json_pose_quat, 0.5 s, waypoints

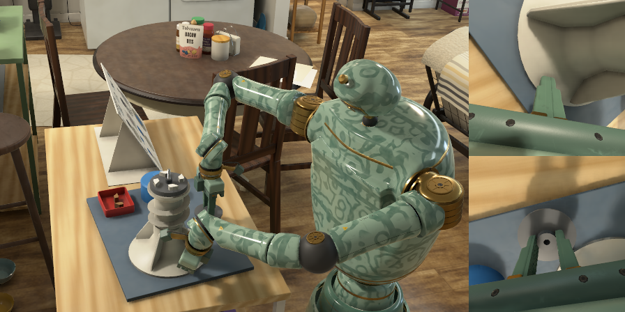R 375 -327 62, 0 -1 -100, 16 99 -1, 27. L 541 -155 37, 0 -44 -90, -74 -61 30, 0. Base. Camera 1144 952 1126, -48 -72 -51, -85 53 5
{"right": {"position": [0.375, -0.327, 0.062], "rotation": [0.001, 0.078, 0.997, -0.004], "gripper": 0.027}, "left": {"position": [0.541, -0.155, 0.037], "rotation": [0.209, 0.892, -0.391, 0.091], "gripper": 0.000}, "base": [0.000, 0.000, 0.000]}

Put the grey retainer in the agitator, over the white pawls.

{"right": {"position": [0.429, -0.302, 0.240], "rotation": [0.000, 0.077, 0.997, -0.005], "gripper": 0.018}, "left": {"rotation": [0.208, 0.892, -0.391, 0.091]}}
